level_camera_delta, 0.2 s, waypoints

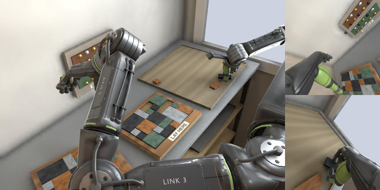R 355 689 965, 0 100 4, 24 -4 97, 14, tips 17 26 106, 18 66 107, 6 43 72, -10 40 64, -21 40 57. L -186 426 531, -29 94 -15, 79 15 -59, 96, tips 15 12 123, 21 -106 124, 4 -106 125, -13 -107 122, -28 -104 102. Base. Camera 701, -3 63 78, 100 5 0

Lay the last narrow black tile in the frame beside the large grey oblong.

R496483496500496500486t501508497i501492497m500500497r500500498l500500499 L500500500500500500500 B500500500
